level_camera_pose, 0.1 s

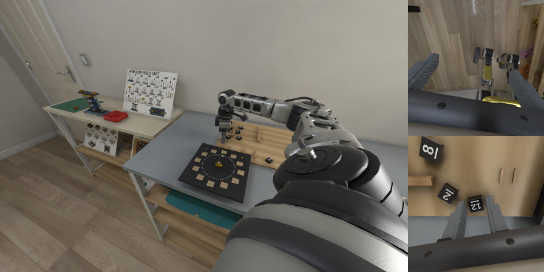R 97 398 557, 0 100 0, -15 0 -99, 30. L -425 107 -88, 0 100 0, 66 0 75, 110. Base. Head -49 34. Camera 424, 0 57 82, 100 0 0
R524600389500600500485500401030 L394527228500600500566500575110 B500500500 E500500

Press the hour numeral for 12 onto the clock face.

R524600389500600500485500401000
